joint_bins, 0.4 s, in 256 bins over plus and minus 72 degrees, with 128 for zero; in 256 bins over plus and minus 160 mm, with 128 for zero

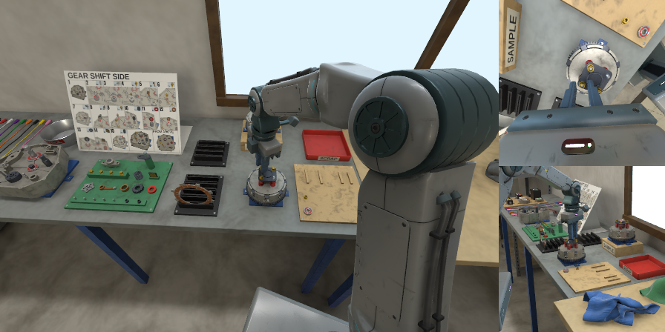R joints -24 25 17 97 -8 59 87, 463 311 116, 0 1 -100, -68 -73 0, 21. Torso joints 425. Base. Head 21 46. Camera -1 179 617, 65 24 -72, 35 -94 0

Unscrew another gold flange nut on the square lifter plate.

115 127 111 128 136 127 201 49 128 128 128 128 128 128
